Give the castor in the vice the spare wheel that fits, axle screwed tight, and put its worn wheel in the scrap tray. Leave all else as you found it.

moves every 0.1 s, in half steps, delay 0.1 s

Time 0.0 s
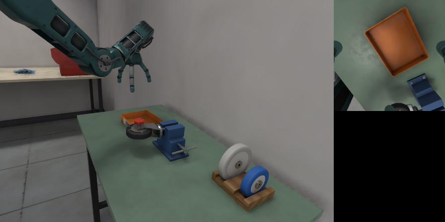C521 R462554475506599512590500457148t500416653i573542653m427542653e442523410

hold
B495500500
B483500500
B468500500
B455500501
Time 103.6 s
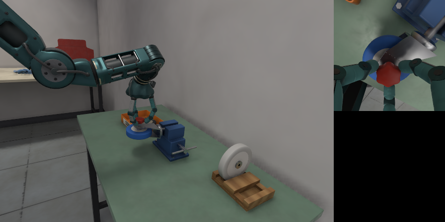C521 R478575414500600499558499418035t500473651i521512652m477513652e430523369

R497498499500614500500t500520490i473484482m528484482
R498498501499614498500t500515493i479488488m521488488
R496498502501614497500t500505498i493496497m508496497
R498496501501600497500t500499500i501500500m499500500
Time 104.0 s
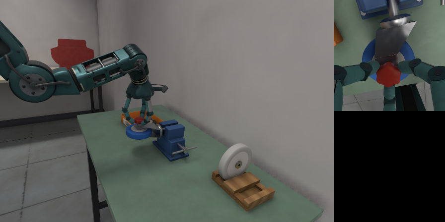C521 R477575414499600499468498405033t500474650i520512651m478512651e419531364

R498498501501522497500t500498500i501501500
R499498503501438497500t500499500i501501500m498501500
R500500500500396500500t500498500i501501500m498501500
R503500501500388500500t500501500i499500500m499500500
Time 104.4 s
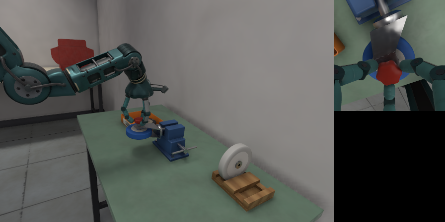C521 R477575414500600499471499404038t500472651i523514652m477513652e416533364

R503500501503388501500t500501500
R503498501503388501500t500499502i501501501m501499501
R501498502500388500500t500501502m503498501
R500498500500402500500t500502501
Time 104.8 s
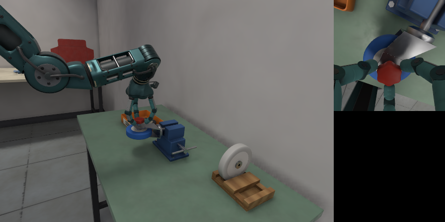C521 R477575414500600500551500414039t500471652i524514652m477514652e427526367

R500500500501480502500t500505500m502499500
R501500502500564500500t500508497i488493496m511494495
R500500500499606498500t500515493i479488489m521488488
R499498498499614498500t500512494i482490491m519489490
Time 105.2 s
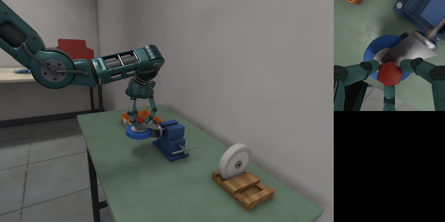C521 R477575414500600499557500418036t500474653i523514652m478513653e430523368

R500498500500612500500i484491492m517490491
R500498500500612500500t500509496i488493495m513492494
R500498500501612497500t500503499i496498498m505497498
R500498500501598497500t500499500i501500500m499500500
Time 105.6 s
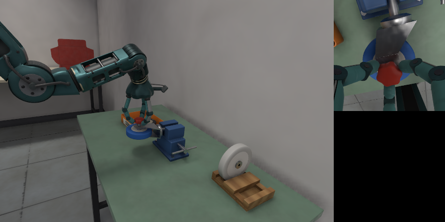C521 R477575414499600499467499406034t500474651i522513652m479512652e419531364

R500498500500520500500t500499500i501501500
R500500500500436500500t500498500i502501500m499501500
R500500500500396500500t500498500i502501500m498501500
R502500499500386500500t500498500
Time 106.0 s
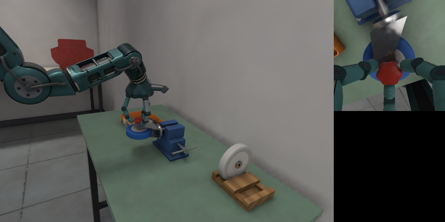C521 R477575414500600499470499404038t500472652i524514652m477513652e416533364

R500500500501386502500m498501500
R500500500501388502500t500501501i498499501m502499500
R501498502501388502500t500503501i497498501m503498500
R501498502503404501500t500504500i496498500
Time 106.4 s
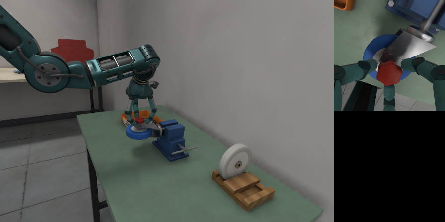C521 R477575414500600499542499409041t500471652i525514652m476514652e427526367

R500500500501480502500t500502499i497498499m503498499
R500500500500564500500t500507497i490494495m510494495
R499500498499606498500t500512495i484491492m517490492
R497500499499612498500t500513495i484491492m518490491
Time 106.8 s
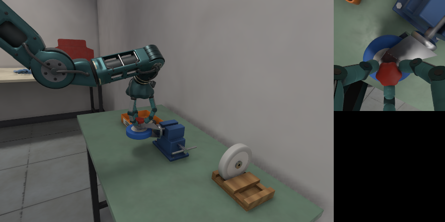C521 R477575414500600499548500412035t500474652i522513652m478513652e430523368

R498498501500612500500t500516493i481489490m520488489
R498498501500614500500t500512495i485491493m515491493
R498498501499614498500t500504499i495497498m505497498
R498498501501604497500t500499500i501500500m499500500
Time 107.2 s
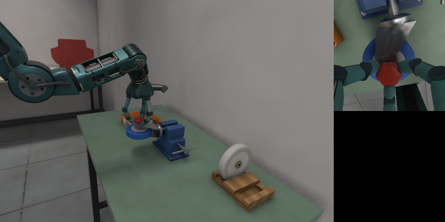C521 R477575414498600499468499405033t500474652i521512652m479512652e419531364

R501498502501566497500t500498500i501501500m499501500
R501498502499526498500t500498500i502501500m498501500
Rt500497500i502501500m498501500
Ri503502500m497502500
